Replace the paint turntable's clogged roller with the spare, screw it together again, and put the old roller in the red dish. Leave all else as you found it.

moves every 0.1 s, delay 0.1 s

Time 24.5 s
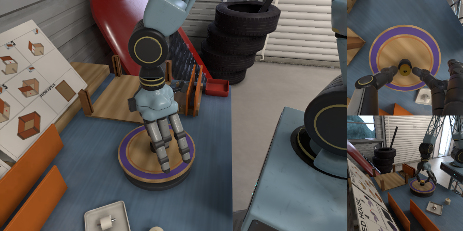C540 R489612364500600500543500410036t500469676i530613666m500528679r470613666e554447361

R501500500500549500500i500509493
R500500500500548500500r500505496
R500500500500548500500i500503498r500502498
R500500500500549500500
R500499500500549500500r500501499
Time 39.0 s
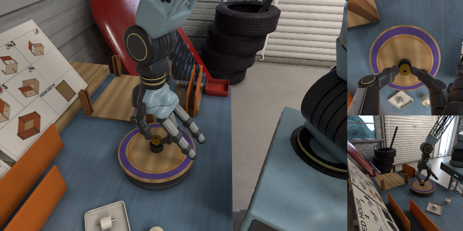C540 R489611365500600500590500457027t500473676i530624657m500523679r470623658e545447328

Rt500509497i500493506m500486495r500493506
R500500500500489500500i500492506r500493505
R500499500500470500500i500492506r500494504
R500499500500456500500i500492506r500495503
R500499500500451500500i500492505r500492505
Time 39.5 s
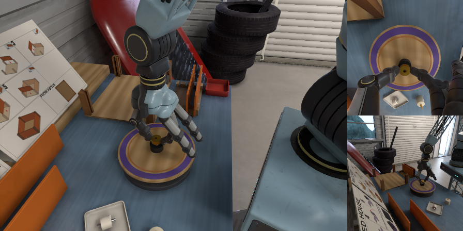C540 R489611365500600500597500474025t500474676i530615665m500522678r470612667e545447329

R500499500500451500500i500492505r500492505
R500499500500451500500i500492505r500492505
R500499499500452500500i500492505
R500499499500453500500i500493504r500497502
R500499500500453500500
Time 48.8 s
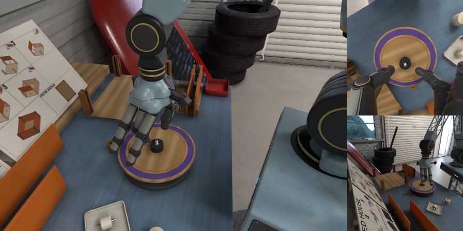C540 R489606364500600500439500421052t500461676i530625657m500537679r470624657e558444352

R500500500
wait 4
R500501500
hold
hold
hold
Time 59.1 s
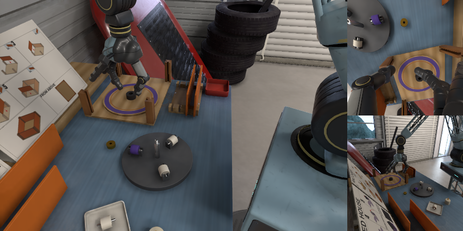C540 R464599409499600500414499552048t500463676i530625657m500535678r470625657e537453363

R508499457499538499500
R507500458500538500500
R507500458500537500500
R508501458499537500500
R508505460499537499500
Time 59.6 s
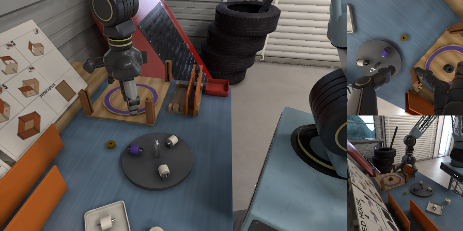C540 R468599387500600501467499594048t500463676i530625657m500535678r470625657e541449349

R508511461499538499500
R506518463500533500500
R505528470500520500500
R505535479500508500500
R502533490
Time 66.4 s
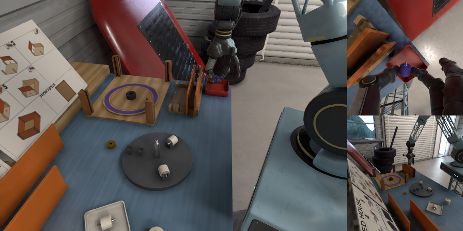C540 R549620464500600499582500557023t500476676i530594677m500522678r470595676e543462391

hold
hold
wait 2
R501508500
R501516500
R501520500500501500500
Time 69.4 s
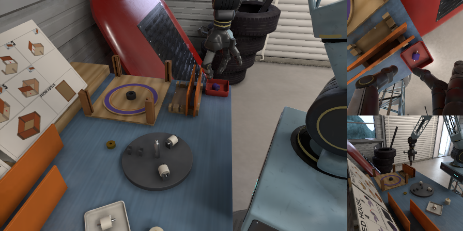C540 R543607453499600501573500568037t500469676i530622659m500529678r470623659e549452374

R471486451499488499500
R470489449499488500500
R470491449499489500500
R470492449499489500500
R471494449499488500500
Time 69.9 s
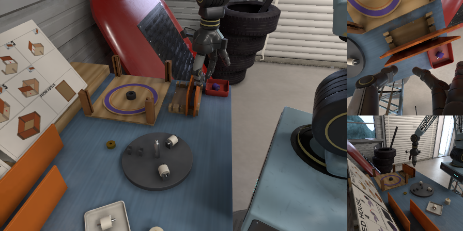C540 R528600427500600501557499582037t500469676i530624657m500529678r470624657e558444355

R471496450499488500500
R471497450499489500500
R470497449499489500500
R470498448499488500500
R470499449499488501500
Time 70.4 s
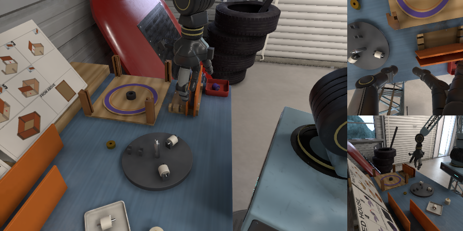C540 R513597401501600501540499592037t500469676i530624657m500529678r470624657e566441345

R470500449499489501500r500500499
R471501449499489500500
R470501449499489500500r500501499
R470502449498488501500
R470502449498488501500
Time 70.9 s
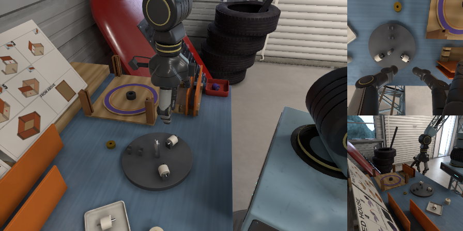C540 R497597375501600501520499598037t500469676i530624657m500529678r470624657e565441339

R470503450499489500500
R470504449499489500500
R470506449499489501500
R470507450499489501500e476506485
R470509450499488501500
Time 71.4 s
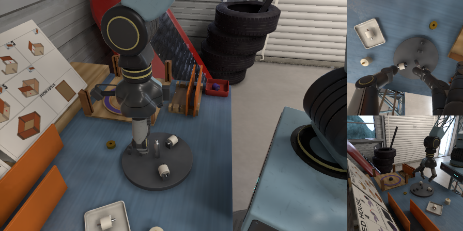C540 R482599348500600501499499600037t500469676i530624657m500529678r470625657e557443334

R470511450499488500500
R471515452499489500500
R472520453499489501500
R475528458499489501500
R480533467499490501500
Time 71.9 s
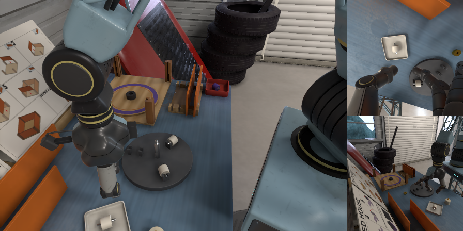C540 R467606323501600501479499598037t500469676i530624657m500529678r470625657e541448325

R488533481499493501500
R495527493499496501500
R500515500
R500506501
hold
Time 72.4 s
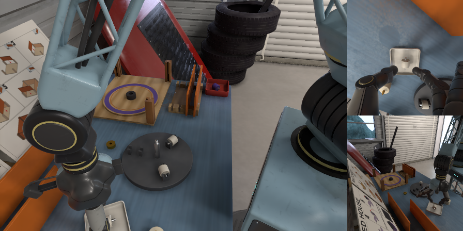C540 R461620313500600500468500595037t500469676i530624657m500529678r470625657e527455320

hold
hold
hold
hold
R500509501500498500500
R500518502500496500500
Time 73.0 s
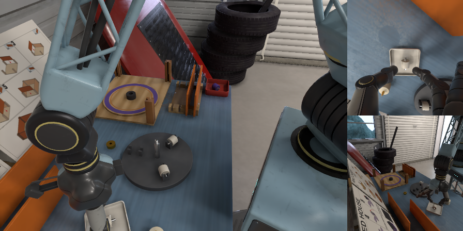C540 R461620313500600500468500595037t500469676i530624657m500529678r470625657e527455321

R499523502
R500520501
R501514500
R500509500
R500504500
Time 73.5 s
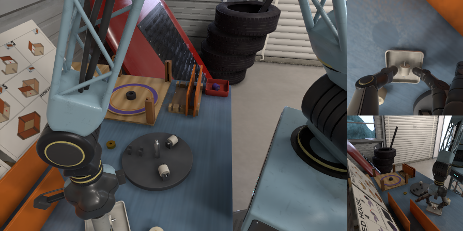C540 R461630314500600500465500594037t500469676i530624657m500529678r470625657e519460320

hold
hold
hold
Rt500503500m500498500
Rt500506500m500495500
Rm500495500
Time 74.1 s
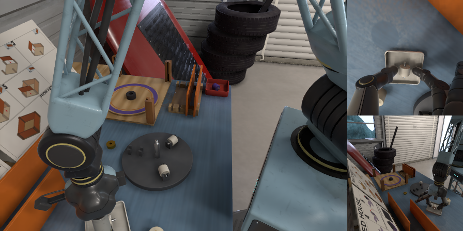C540 R461630314500600500465500594035t500470676i530624657m500528678r470625657e518461320

Rt500506500m500495500
Rt500506500m500495500
Rt500501500m500495500
Rt500503499i500499500m500495499r500499501
Rt500505498i500496503m500491497r500494505
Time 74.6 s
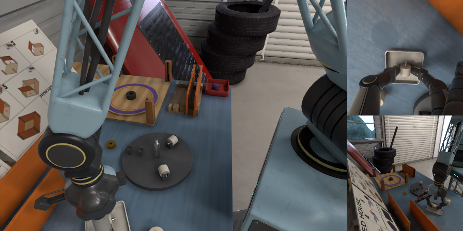C540 R461630314500600500465500594025t500476677i530624657m500523679r470625657e518461320

R500498500t500509496i500493506m500488495r500493506
R500490500t500508497i500492506r500492506
R500479501500497500500t500509497i500492506m500487496r500492506
R501466503500483500500i500492506r500492506
R501458505500468500500i500492505r500492505
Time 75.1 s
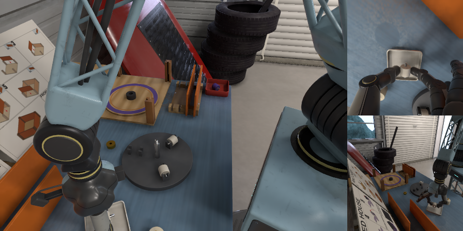C540 R461625314500600500461500592023t500477676i530614665m500523678r470614665e522458321

R502456512500460500500i500492505r500492505
R504459518500458500500i500492505r500492505
R505466524500459499500i500492505r500492505
R506474529500462499500i500492504r500492505
R506480532500464499500i500493503r500494503
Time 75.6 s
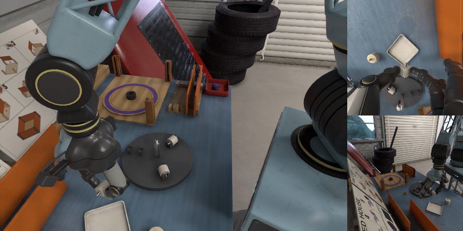C540 R463604322500600500410500545023t500477676i530602673m500523678r470602673e538449332

R506486534500465500500i500495502
R507491536501465500500
R507495537501465500500i500498501r500497501
R507498537501465499500
R507501538500465499500
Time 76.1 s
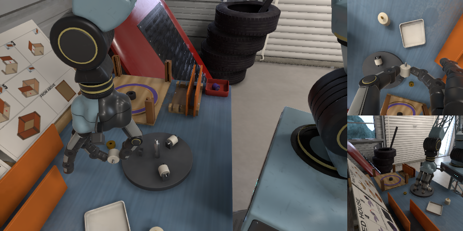C540 R466599340499600500402499483023t500477676i530595676m500523678r470596676e546446341

R508504538500465500500
R508508537500465500500
R508513536501464500500
R507518535501463500500
R506528530501459500500
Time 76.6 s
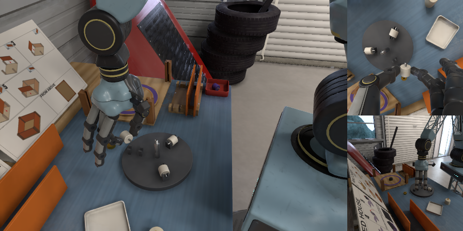C540 R470603359500600500432500427023t500477676i530595676m500523678r470595676e547447351

R505537524501457500500
R502537514501467500500
R501528505500481500500
R501514500
hold
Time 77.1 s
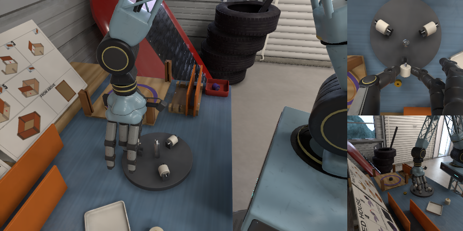C540 R472619368501600500480500402023t500477676i530595676m500523678r470595676e537453364

R500500500
hold
hold
R500500500500499500500
hold
hold
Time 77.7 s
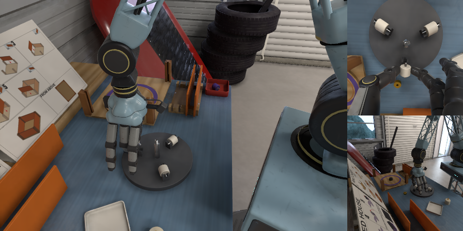C540 R472619368500600500480500402023t500477676i530595676m500523678r470595676e536454364

hold
R500503501500501500500
R501505502
R501506502
R501504501
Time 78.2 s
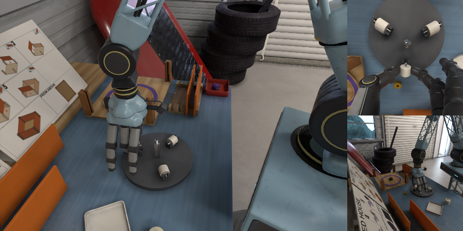C540 R472621368500600500480500402023t500477676i530595676m500523678r470595676e535454365

R500503500
R500503500
R500502500
hold
hold
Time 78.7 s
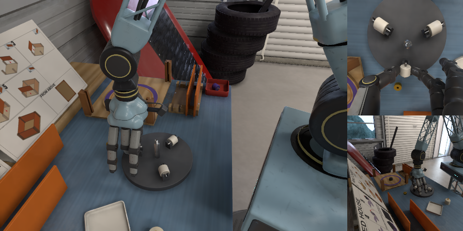C540 R472622368500600500480500402023t500477676i530595676m500523678r470595676e534455365

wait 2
R500503500
R500506500
R500508500
R500507500
R501506500
R500504500
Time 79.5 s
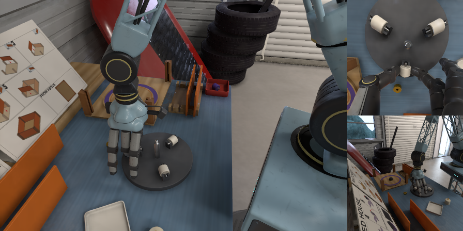C540 R472625368500600500480500402023t500477676i530595676m500523678r470595676e532457366

R500502500
hold
hold
Rt500506498m500490496
Rt500502500m500496499
Rt500499500m500501500
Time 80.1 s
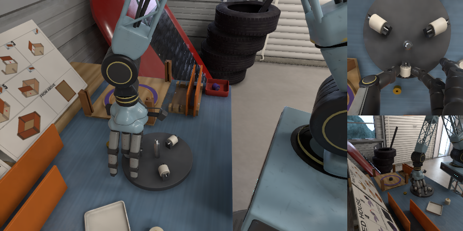C540 R472626368500600500480500402023t500477676i530595676m500523678r470595676e531457366

R500499500
Rt500499500m500501500
R500498500
R500490500t500497500m500503500
R500479500t500492500i500510495m500507500r500510495
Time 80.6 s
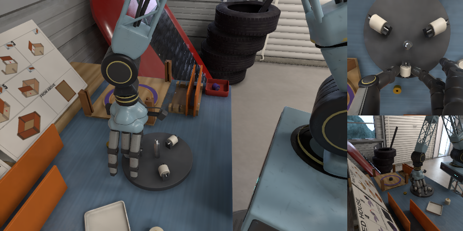C540 R472626368500600500480500402027t500475676i530595676m500525679r470595676e531457366

R500466503500498501500t500490500i500519489m500509500r500517491
R499458507500495500500t500489500i500520488m500509500r500517490
R498454516500493500500i500518488r500516489
R495455526500492499500i500511492r500514490
R492461539500492499500i500507494r500510492
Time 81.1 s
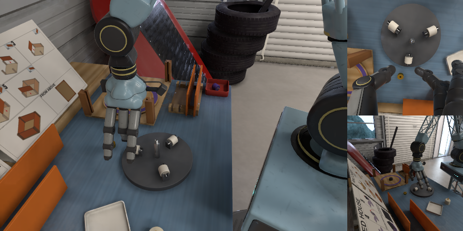C540 R471606373499600501487500401050t500463676i530619662m500536679r470616664e545450363

R490470548499492499500r500506495
R489480554499492500500i500503498
R489487556500492500500
R489493557501492500500
R489497558501492500500
